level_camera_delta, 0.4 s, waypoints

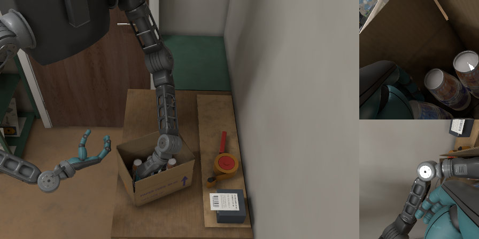R -244 1014 785, 23 -45 86, 89 47 0, 53, tips 15 13 124, 21 81 126, 4 81 125, -12 81 122. L -71 1306 781, 9 99 -11, 93 -5 37, 37, tips 15 -21 124, 21 -72 125, 4 -74 125, -13 -68 122. Base. Camera 1398, 3 76 65, 100 -5 0

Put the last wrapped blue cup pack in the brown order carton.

R500500500500500500501t500500500i500500499m500500500r500500500 L500509500500500500499t500502500i500499500m500500500r500499500 B500500500
